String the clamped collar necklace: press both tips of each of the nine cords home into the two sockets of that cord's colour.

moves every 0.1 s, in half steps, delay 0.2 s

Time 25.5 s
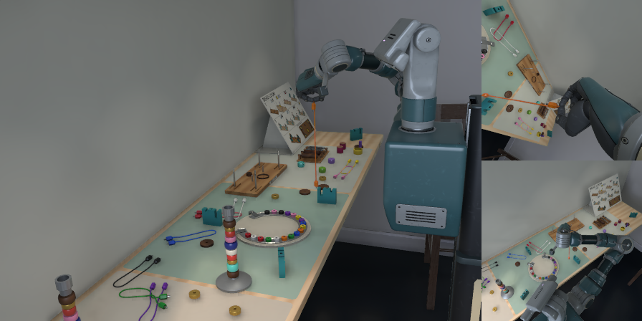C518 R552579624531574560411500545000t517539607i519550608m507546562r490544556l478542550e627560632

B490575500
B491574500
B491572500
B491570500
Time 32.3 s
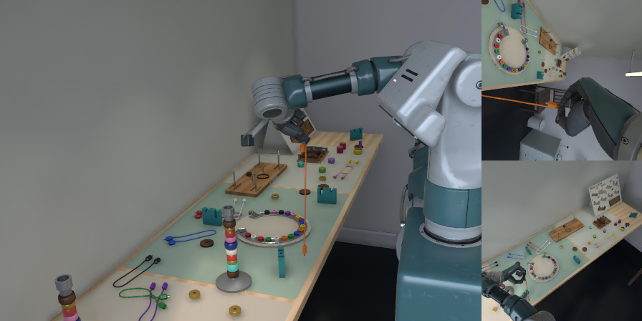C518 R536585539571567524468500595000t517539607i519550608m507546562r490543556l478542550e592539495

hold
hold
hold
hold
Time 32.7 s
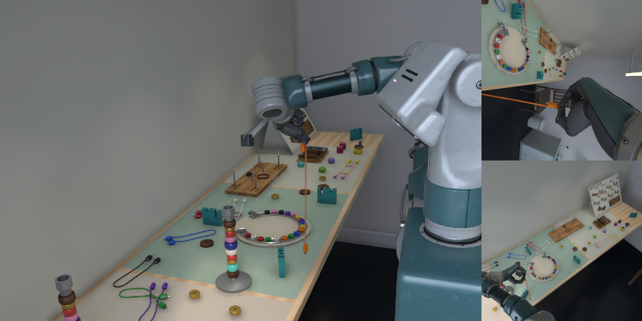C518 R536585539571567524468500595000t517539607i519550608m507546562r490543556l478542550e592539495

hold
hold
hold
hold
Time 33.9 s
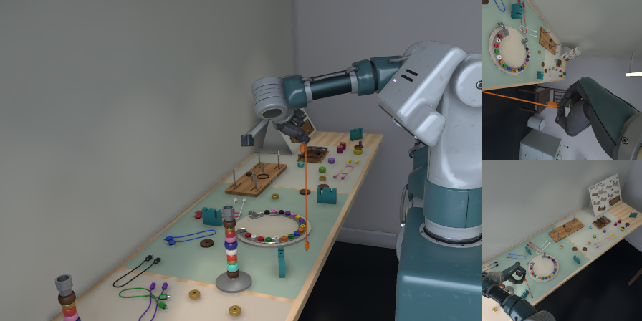C518 R536585539571567524468500595000t517539607i519550608m507546562r490543556l478542550e592539495

hold
hold
R501510498e500500500
R502522501e497496498
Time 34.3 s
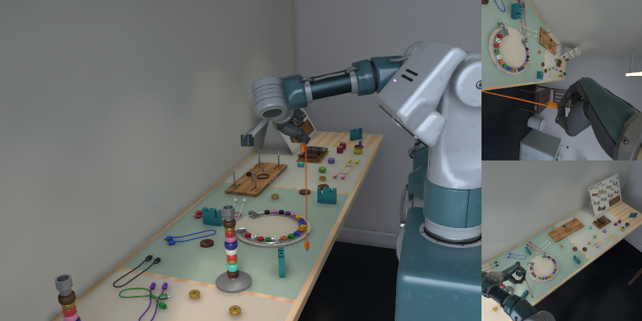C518 R536585539571567524468500595000t517539607i519550608m507546562r490543556l478542550e592539495

R501538503e492494498
R502550505e493504505
R504558514
R506560522
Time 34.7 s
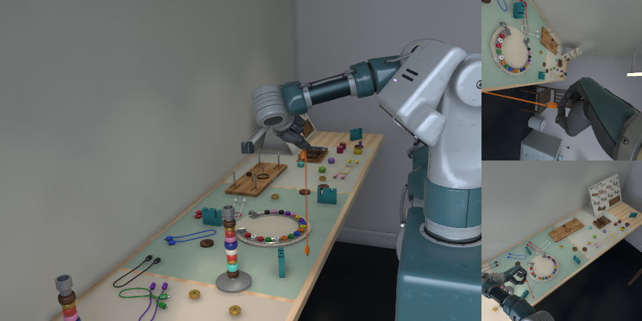C518 R536591540571567524468500595000t517539607i519550608m507546562r490543556l478542550e591538495

R508554534501500503500
R510542543
R513528554
R516516562
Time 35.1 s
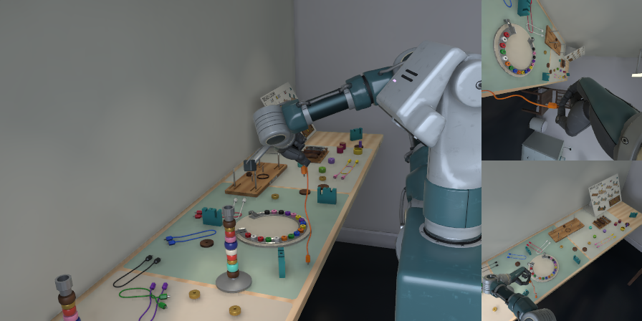C518 R537603546570567524468500595000t517539607i519550608m507546562r490543556l478542550e589542498

R517508567
R518502570e508530518
R517502572t502516490i503485488
R517504572t503518488i504483486
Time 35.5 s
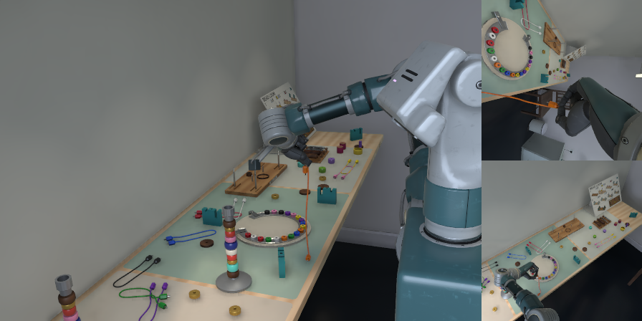C518 R540606559570567523469500595000t517539607i519550608m507546562r490543556l478542550e590547501

R516508569t503520486i504481484
R516516564t504522483i505479481
R514528556t504524481i506477479
R514542549t504525480i506477478
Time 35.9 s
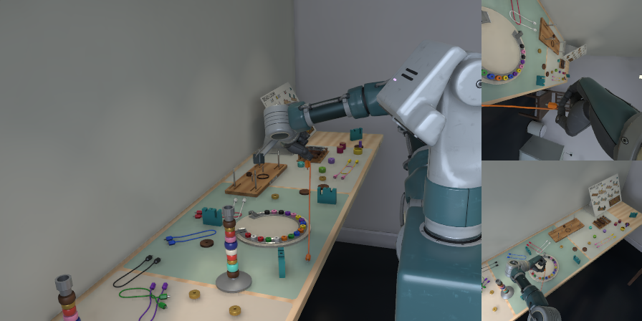C518 R543608575570567523469500595000t517539607i519550608m507546562r490543556l478542550e590552505

R512562532
R512578516t503522484i505479482r500501500
R513594498t503518488i504482486m500500498r500501499l500501499
R512602486t502514491i503486489
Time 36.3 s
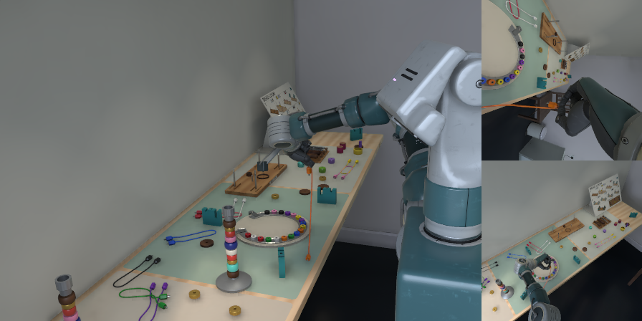C518 R545619584570567524468500595000t517540607i519550608m507546562r490543556l478542550e588557508

R510604478t502513492i503487490m500500499
R505598475500500500500m500500501l500500501
R493586480r500500501
R483572490l501499501e447518509
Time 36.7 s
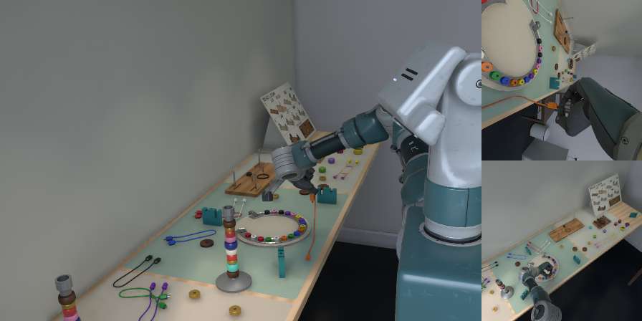C518 R548640582570567524468500595000t517539607i519550608m507546561r490544555l478543550e587565511

R474554501e434506504
R470536508t502515491i503486489
R472520509t503517489i504484487m500500501
R477512508t502513492i503487490
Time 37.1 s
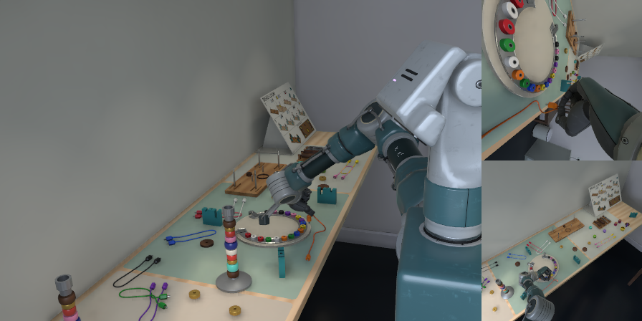C518 R544654581571567524468500595000t517539607i519550608m507546562r490544556l478542551e577569513

R486504504
R496500500
hold
hold
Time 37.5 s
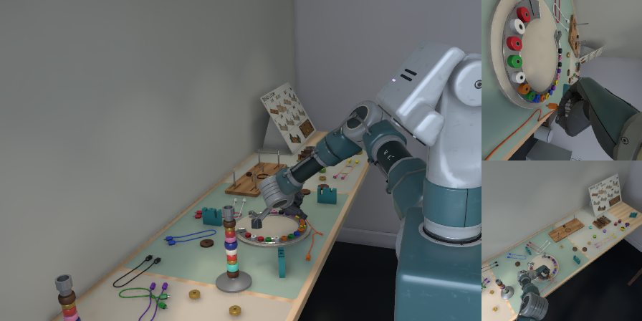C518 R539657583570567524468500595000t517539607i519550608m507546563r490544556l478542551e569571513

hold
hold
hold
hold
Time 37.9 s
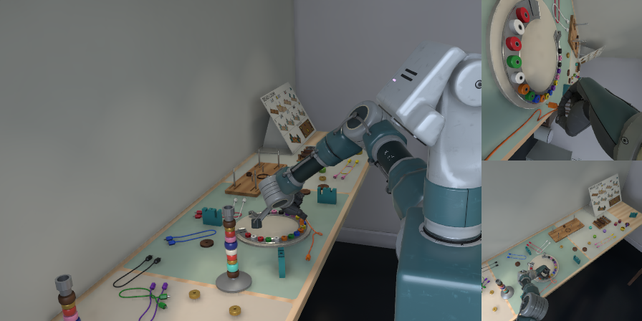C518 R539657583570567524468500595000t517539607i519550608m507546563r490544556l478542551e569571513

hold
R502500504
R501504510
R499506513
R499504513
R501504507
